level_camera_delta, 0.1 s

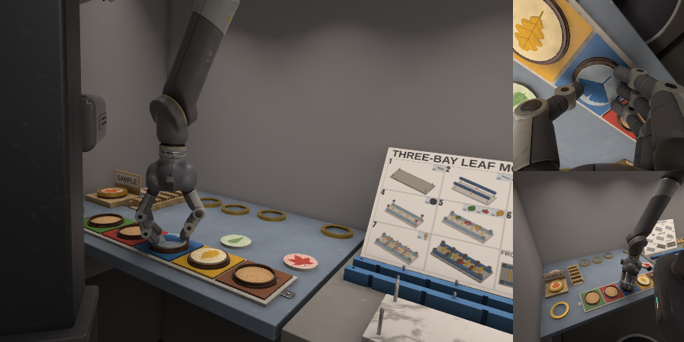R -181 310 801, 0 100 0, -99 0 -13, 51, tips 0 -35 175, 30 30 177, 0 39 178, -30 33 177. Base. Camera 358, 1 19 98, 100 -7 0

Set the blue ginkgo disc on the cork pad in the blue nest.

R500503500500500500485t500513496i500497499m500489498r500496499 B500500500
